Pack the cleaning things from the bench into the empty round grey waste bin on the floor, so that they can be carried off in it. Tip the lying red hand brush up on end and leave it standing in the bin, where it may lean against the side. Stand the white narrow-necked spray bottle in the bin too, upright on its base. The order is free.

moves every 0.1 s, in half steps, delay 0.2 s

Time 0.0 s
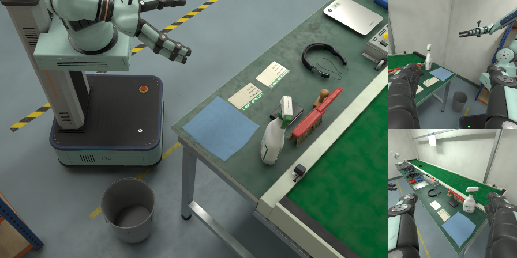C556 R495671441594533508505511401152t500408677i515590678m485590678e395600502 L542699561479507402405475518152t500592677i515409678m485409678e489637640

hold
R515504489500494500500t500504500i500497500m500497500
R541510471499486502500t500507500i500493500m500493500
R569518458497480505500t500510500i500490500m500490500
R585524457496476507500t500510500i500489500m500489500
R594526467495484510500t500509500i500490500m500490500
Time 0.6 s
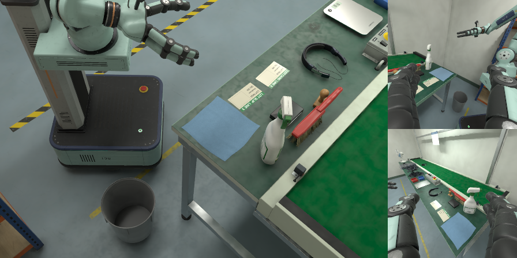C556 R500673437593534514511510401149t500414677i515585679m485585679e398599494 L542699561479507402405475518152t500592677i515409678m485409678e489637640

R601528475492500515500t500507500i500490500m500490500
R596526485491516517500t500506499i500490499m500490499
R580522494493528517500t500506499i500490499m500490499
R566520498494536514500t500507500i500489500m500489500
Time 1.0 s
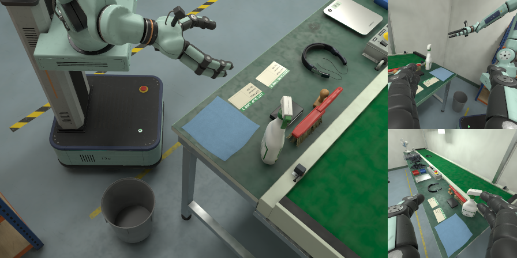C556 R521679431588543520518508402125t500425677i515572679m485572679e409599473 L542699561479507402405475518152t500592677i515409678m485409678e489637640

R557518501496540514500t500507500i500489500m500489500
R549516502496540516500t500508500i500489500m500489500e513496515
R543514504498540513500t500508500i500488500m500488500e516498510
R539512503500540513500t500509500i500488500m500488500e519500500
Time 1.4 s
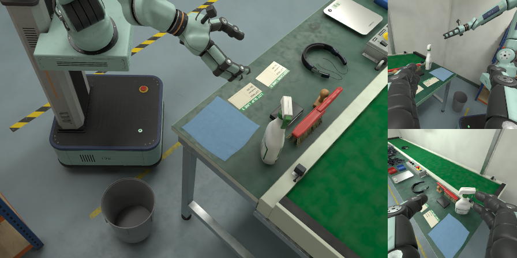C556 R535684430585553498494506400104t500433677i515559678m485559678e412599471 L542699561479507402405475518152t500592677i515409678m485409678e489637640

R533510505500538513500t500509500i500495500m500495500e523500493
R530506503499536511500t500509500i500495500m500495500e526502482
R529508506501536510500t500509500i500496500m500496500
R529508506503534510500t500509500
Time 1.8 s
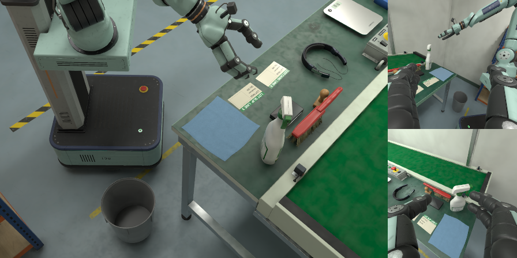C556 R543686430576561476467504406083t500443677i515548678m485548678e417599471 L542699561479507402405475518152t500592677i515409678m485409678e489637640

R526506504502532508500t500504500i500496500m500496500
R522508504502530508500t500501500i500499500m500499500
R522506504502530508500t500502500
R524506503504530507500t500507499i500496499m500496499
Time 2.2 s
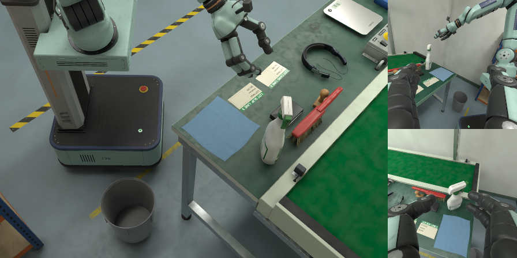C556 R548688431564566461445503416070t500451677i515544678m485544678e424601462 L542699561479507402405475518152t500592677i515409678m485409678e489637640

R526508503504532507500t500501500i500501500m500501500e568540435
R526508503504534507500t500501500i500501500m500501500
R528508504505536509500
R528508504507540508500
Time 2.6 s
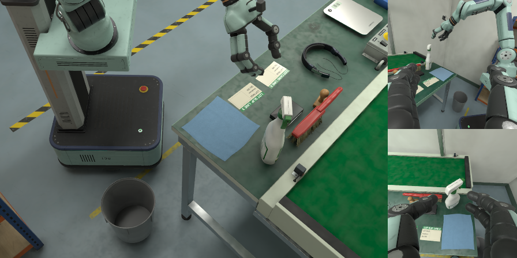C556 R553690431550571450428503431066t500455676i515543678m485543678e435608447 L542699561479507402405475518152t500592677i515409678m485409678e489637640

R530510503506544506500
R528510504506544506500
R528510504508544506500
R528508504508544506500
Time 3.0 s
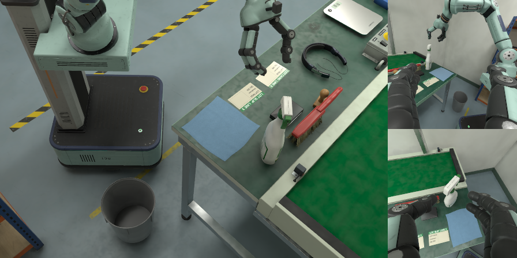C556 R559692432530576442410502456068t500454676i515544678m485544678e454618441 L542699561479507402405475518152t500592677i515409678m485409678e489637640

R528508504507544504500
R528510504509542501500
R530510503509542501500e573544528
R534512502509538501500e572548530
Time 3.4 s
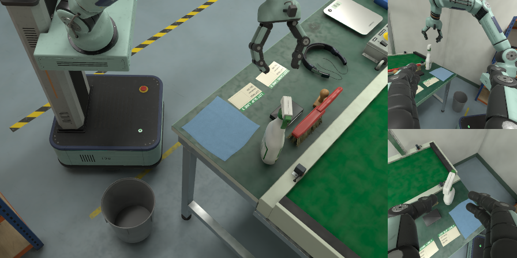C556 R564694433508581442401501487068t500454676i515544678m485544678e473626445 L542699561479507402405475518152t500592677i515409678m485409678e489637640

R539516503506530500500e567548534
R530510503502518499500
hold
hold
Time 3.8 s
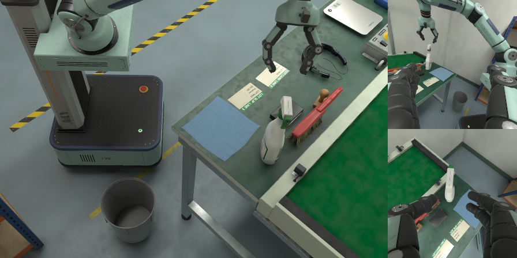C556 R571697433493584447401500512068t500454676i515544678m485544678e487636452 L542700561479507402405475518152t500592677i515409678m485409678e489637640

R498500501
hold
hold
R499526482502498499500t500502500i500498500m500498500
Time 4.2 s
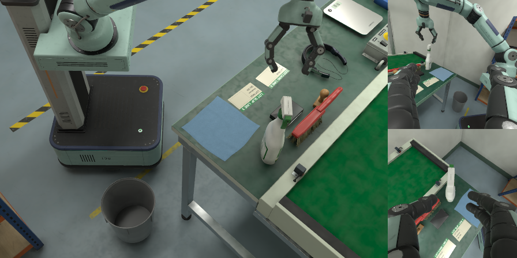C556 R572697434493584446401500513068t500454676i515544678m485544678e490637453 L542699561479507402405475518152t500592677i515409678m485409678e489637640

R497554463502494499500t500506500i500494500m500494500
R497578449500494500500t500509500i500491500m500491500
R498586444500494500500t500502500i500499500m500499500e495528451
R498588444t500507498i500494499m500494499e498536453
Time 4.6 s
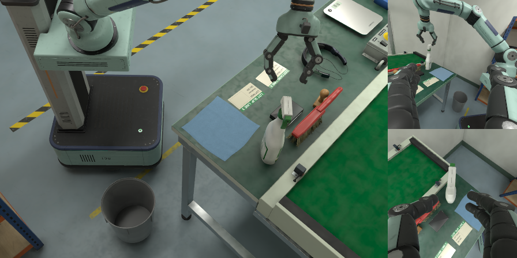C556 R572704429494584446401500511061t500457677i515541678m485541678e489639450 L542699561479507402405475518152t500592677i515409678m485409678e489637640

R498584446t500501500i500499500m500499500e500536460
R497568457t500504500i500495500m500495500
R499548471t500503501i500496501m500496501
R500524485t500504500i500496500m500496500
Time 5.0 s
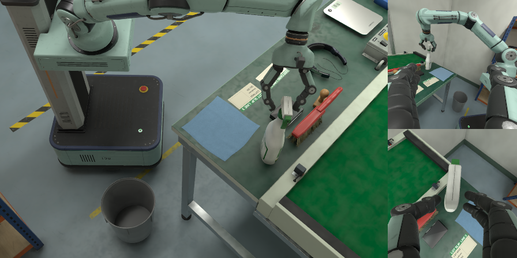C556 R571723417495584446400499509051t500463676i515536678m485536678e489646441 L542699561479507402405475518152t500592677i515409678m485409678e489637640

R498508494t500504500i500495500m500495500
Rt500505500i500495500m500495500
Ri500495500m500495500
Rt500504500i500495500m500495500
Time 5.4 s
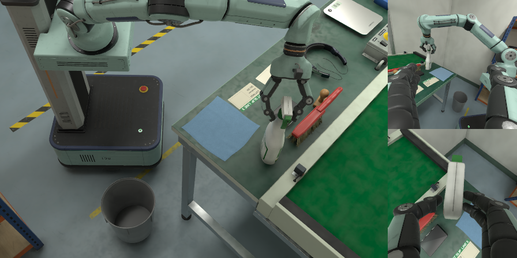C556 R571727414495584446400500509042t500467676i515532678m485532678e489648438 L542699561479507402405475518152t500592677i515409678m485409678e489637640

Rt500504500i500495500m500495500
Rt500504500i500495500m500495500
Rt500504500i500495500m500495500
Rt500504500i500495500m500495500
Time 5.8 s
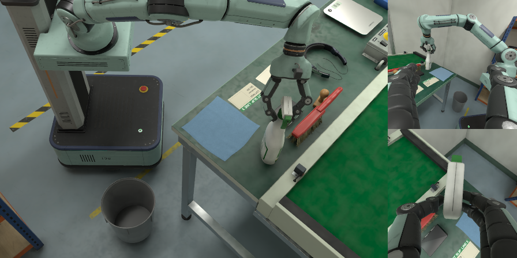C556 R571727414495584446400500509031t500472676i515526678m485526678e489648438 L542699561479507402405475518152t500592677i515409678m485409678e489637640

Rt500504500i500499500m500495500
Rt500499500m500495500
Ri500501500m500495500
Rm500495500
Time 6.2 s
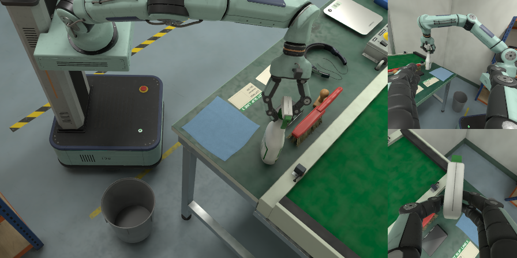C556 R571727414495584446400500509024t500475677i515523678m485520678e489648438 L542699561479507402405475518152t500592677i515409678m485409678e489637640

Rm500499500
Rt500508498i500493498m500495498
Rt500514495i500489496m500491496
Rt500513496
Rt500514495i500488496m500490496
Rt500516494i500486496m500487495
Rt500517493i500485495
Rt500518493m500486494
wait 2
R500474500
R500444500
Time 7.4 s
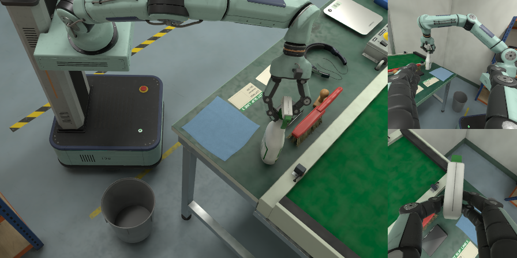C556 R571727414495584447400500509020t500477676i515522678m485516677e489648438 L542699561479507402405475518152t500592677i515409678m485409678e489637640

R500408500t500519492i500484494m500485494
R499386502t500522491i500482493m500483493e486466515
R496378501500496500500t500524489i500479492m500481492
R486384496500490500500t500525489m500481492
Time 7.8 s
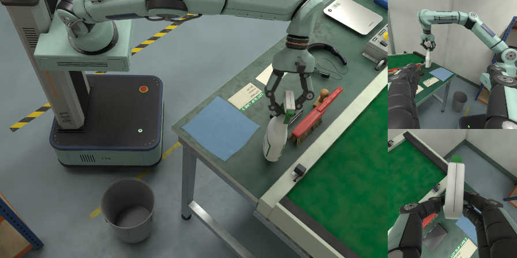C556 R571718414495585447400500509019t500477676i515522678m485516677e487644440 L542699561479507402405475518152t500592677i515409678m485409678e489637640

R459406481500486500500
R429434467500482500500i500478491
R412474458500480500500
R405506458500478500500
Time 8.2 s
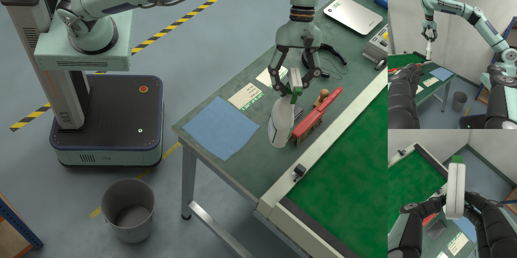C556 R568695413499585447400500502019t500478676i515522678m485515677e480635441 L542700561479507402405475519152t500592677i515409678m485409678e489637640

R405526462500478500500
R404530460501478502500
R402528459501478502500
R401528457502478501500
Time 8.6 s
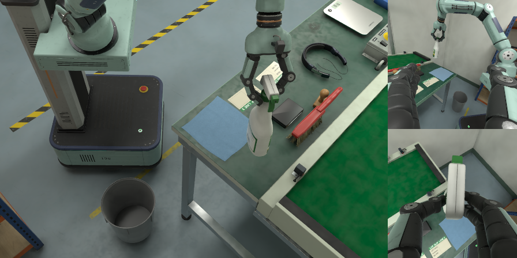C556 R549696404508585447401500486018t500478676i515522678m485515677e456622435 L542699561479507402405475519152t500592677i515409678m485409678e489637640

R402530459502476499500
R400534460502476499500
R401540463502476499500
R401544465500476500500
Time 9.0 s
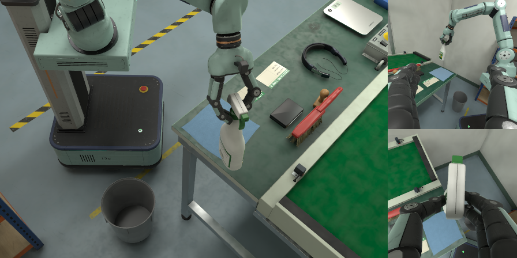C556 R528703395516585450405500469018t500478676i515522678m485515677e435611441 L542699561479507402405475519152t500592677i515409678m485409678e489637640

R403550471500476500500
R404554475502476501500
R408560480502474501500
R412564485500474500500
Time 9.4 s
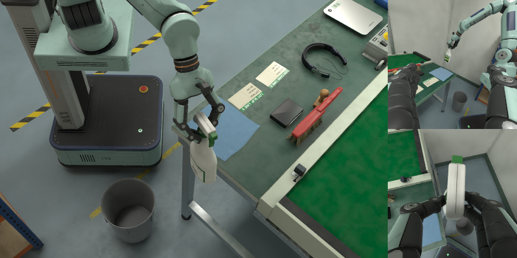C556 R508714387525585454412500453018t500478676i515522678m485515677e425604453 L542699561479507402405475519152t500592677i515409678m485409678e489637640

R431550492500480500500
R463526497500490500500
R488508502
R494504502500498500500
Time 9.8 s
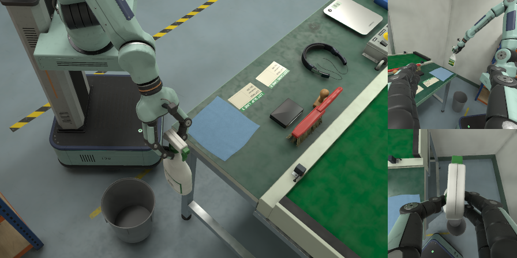C556 R490727384532586460421500438019t500478676i515522678m485515677e423604454 L542699561479507402405475519152t500592677i515409678m485409678e489637640

R492504502
R492504502500498500500
R492504502
R492504502499498498500
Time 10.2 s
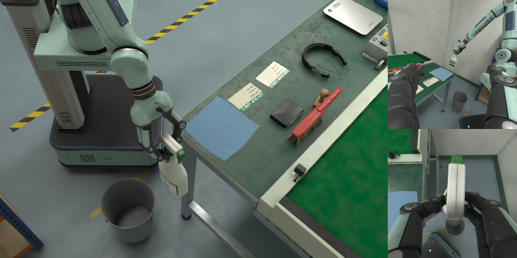C556 R488729384532586461423500436018t500478676i515522678m485515677e423604453 L542699561479507402405475518152t500592677i515409678m485409678e489637640

R492504502499498498500
R492504502500496500500
R492504502
R492504502
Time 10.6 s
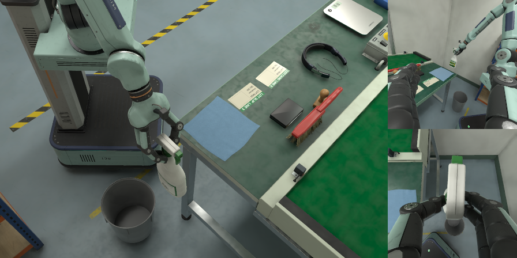C556 R486731384533586461424500435018t500478676i515522678m485515677e423604453 L542699561479507402405475518152t500592677i515409678m485409678e489637640

R492504502499498498500
R492504502
R492504502500496500500
R492504502
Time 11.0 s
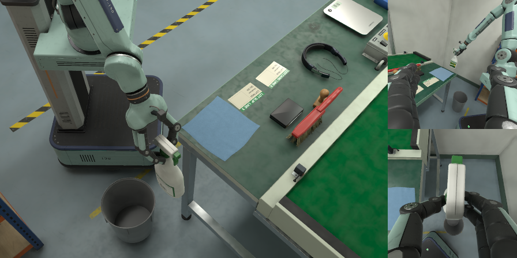C556 R485733384534586462425500434018t500478676i515522678m485515677e423604452 L542699561479507402405475518152t500592677i515409678m485409678e489637640

R492504502
R492504502499498498500
R492504502499496498500
R492504502
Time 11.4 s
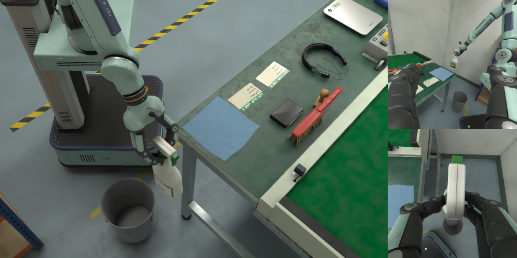C556 R483735384534586463426500432018t500478676i515522678m485515677e422605451 L542699561479507402405475518152t500592677i515409678m485409678e489637640

R492506502500498500500
R490506501500498500500
R490508501500496500500
R489510504500494500500
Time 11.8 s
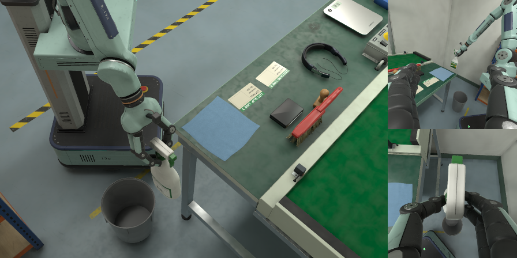C556 R481736384535586463428500431018t500478676i515522678m485515677e422605450 L542699561479507402405475518152t500592677i515409678m485409678e489637640

R489512505
R489510505502496499500i500477490m500482492
R489510505502496499500
R487510504502494499500
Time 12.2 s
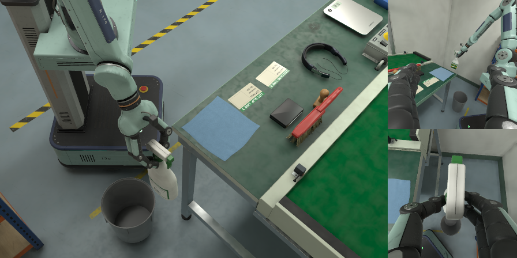C556 R479739384536586464430500429018t500478676i515522678m485515677e423606448 L542699561479507402405475518152t500592677i515409678m485409678e489637640

R487512504e509506495
R489512504500496500500e513506496
R489514505500494500500e515506493
R483518505500494500500e519508492
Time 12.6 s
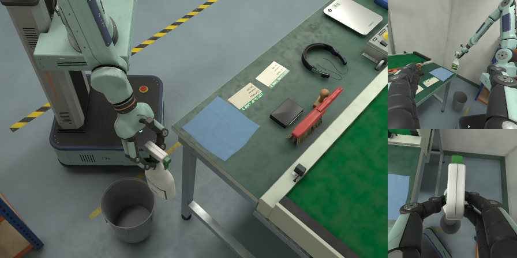C556 R477742384537586466432500427018t500478676i515522678m485515677e423607447 L542699561479507402405475518152t500592677i515409678m485409678e489637640

R478520505500492500500e518508490
R473532508498490501500e524514484
R457562515498482501500e543528464
R446586523500474500500e557544441
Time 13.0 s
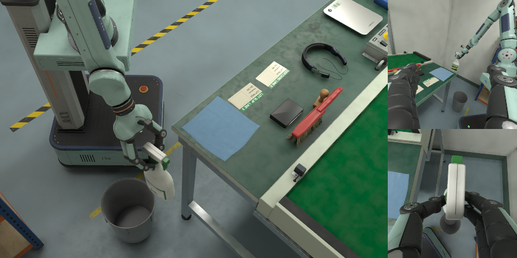C556 R476744385538587467434501425018t500478676i515522678m485515677e425608445 L542699561479507402405475518152t500592677i515409678m485409678e489637640

R444596528500472500500e560560423
R450596534500474500500e558572417
R457596538501474502500e552584417
R462596541501472502500e544594419
